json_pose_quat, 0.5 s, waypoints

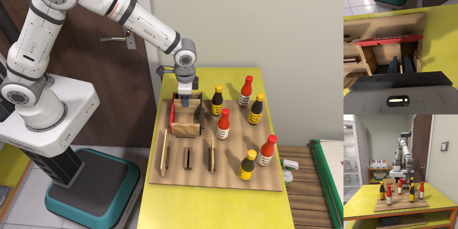R 567 219 927, -1 0 -100, -26 96 0, 18. Base. Camera 780 -364 1600, -28 58 -77, 93 35 -7
{"arm": {"position": [0.567, 0.219, 0.927], "rotation": [0.003, 0.133, -0.991, -0.001], "gripper": 0.018}, "base": [0.000, 0.000, 0.000]}

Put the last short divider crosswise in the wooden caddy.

{"arm": {"position": [0.592, 0.190, 0.966], "rotation": [0.002, -0.002, -1.000, -0.001], "gripper": 0.036}}
